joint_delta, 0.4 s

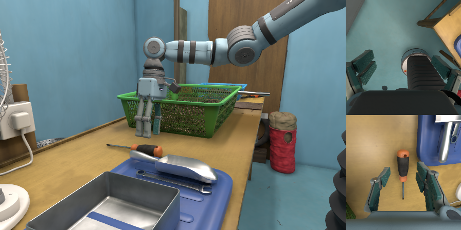R joints 33 44 53 -134 90 -157, 420 -499 75, 13 14 -98, 72 66 19, 60. L joints 65 0 45 0 -110 0, 552 212 199, 0 0 -100, 0 -100 0, 120. Torso joints 322. Camera 571 84 269, -34 -91 -24, -93 36 -1

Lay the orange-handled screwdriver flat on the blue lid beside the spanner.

R495490486491477493488 L502500495500502500500
